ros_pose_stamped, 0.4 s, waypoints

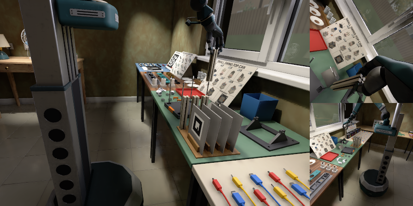R 621 6 1053, 6 -20 -98, 96 27 1, 19, tips 15 29 124, 24 62 126, 7 63 125. Base. Camera 167 -769 1095, 19 91 -36, 98 -19 5
pose: {position: {x: 0.6211, y: 0.0057, z: 1.0531}, orientation: {x: 0.601, y: 0.792, z: -0.060, w: 0.087}}
gripper: {position: 0.0186}
thumb: {thumb_x: 0.0152, thumb_y: 0.0291, thumb_z: 0.1242}
index: {index_x: 0.0242, index_y: 0.0622, index_z: 0.1255}
middle: {middle_x: 0.0068, middle_y: 0.0631, middle_z: 0.1252}
base: {forward: 0.0000, left: 0.0000, turn_left: 0.000}

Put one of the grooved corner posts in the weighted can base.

pose: {position: {x: 0.6213, y: 0.0055, z: 1.0457}, orientation: {x: 0.601, y: 0.792, z: -0.061, w: 0.088}}
gripper: {position: 0.0036}
thumb: {thumb_x: 0.0172, thumb_y: 0.0441, thumb_z: 0.1202}
index: {index_x: 0.0226, index_y: 0.0545, index_z: 0.1235}
middle: {middle_x: 0.0059, middle_y: 0.0561, middle_z: 0.1222}
base: {forward: -0.0001, left: 0.0000, turn_left: 0.000}
